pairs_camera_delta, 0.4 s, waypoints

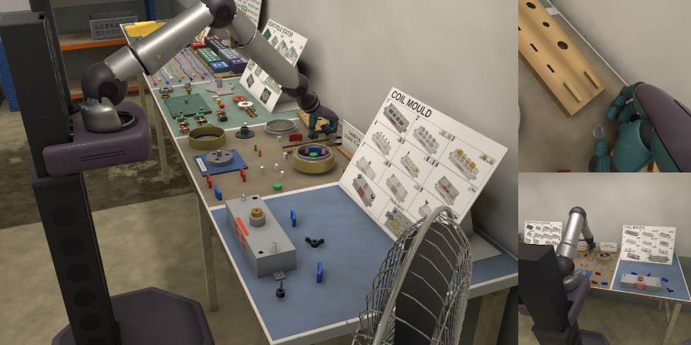R 209 -116 1725, 4 89 46, 85 -27 45, 17, tips 17 24 106, 17 69 108, 6 44 74, -10 40 66, -21 39 59. Base. Camera 706, -4 -89 -46

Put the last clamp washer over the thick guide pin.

position x=+0 y=+9 z=+5 rotation rx=+0.0 ry=+0.1 rz=+0.0 thumb thumb_x=+0 thumb_y=+0 thumb_z=+0 index index_x=-1 index_y=+0 index_z=+0 middle middle_x=+0 middle_y=-1 middle_z=+0 ring ring_x=+0 ring_y=+0 ring_z=+0 little little_x=+0 little_y=+0 little_z=+0 | base forward=+0 left=+0 turn_left=+0.0
